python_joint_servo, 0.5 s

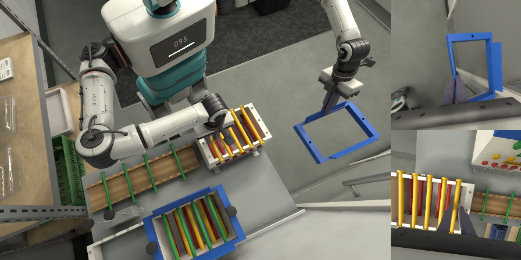R joints 100 23 -99 107 -83 83 -86, 400 -52 181, 0 0 -100, -21 -98 0, 21. L joints 114 62 -124 89 -83 58 -78, 567 398 178, 33 -7 -94, 92 -19 34, 5. Torso joints 382. Base. Camera 589 -220 912, -33 18 -93, 56 82 -4
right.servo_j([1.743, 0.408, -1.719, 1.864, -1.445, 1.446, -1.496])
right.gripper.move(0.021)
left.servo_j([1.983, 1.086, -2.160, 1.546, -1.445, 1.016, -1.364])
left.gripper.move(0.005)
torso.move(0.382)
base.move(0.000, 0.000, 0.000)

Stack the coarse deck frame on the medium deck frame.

right.servo_j([1.876, 0.469, -1.629, 1.924, -1.276, 1.546, -1.375])
left.servo_j([1.987, 1.093, -2.160, 1.557, -1.454, 1.010, -1.358])
left.gripper.move(0.000)
